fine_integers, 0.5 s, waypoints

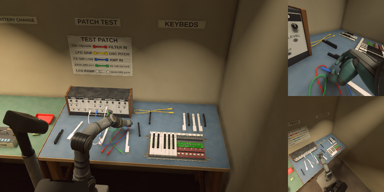R 522 -164 54, 52 14 -84, 23 -97 -2, 7, tips 14 25 91, 15 53 92, 6 37 62. Base. Camera -794 -384 1244, 81 6 -58, 7 -100 0
52192,-16411,5417,-29134,-3281,-8551,742,1423,2500,9080,1498,5325,9188,565,3678,6223,0,0,0

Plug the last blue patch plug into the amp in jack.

52158,-16540,3303,-29293,-3455,-8536,779,1430,2504,9080,1499,5314,9191,566,3681,6236,0,11,0
